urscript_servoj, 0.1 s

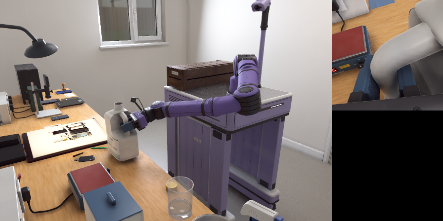R joints 42 99 -77 103 -4 -46 -87, 195 -839 181, -17 -94 -31, -98 18 0, 24. Camera 1232 -1251 634, -80 50 -32, 54 84 -2
servoj([0.7319, 1.7211, -1.3510, 1.8056, -0.0622, -0.8102, -1.5161])
rq_move(190)

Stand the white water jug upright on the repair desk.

servoj([0.7229, 1.7441, -1.3518, 1.8046, -0.0311, -0.7896, -1.5611])
rq_move(255)
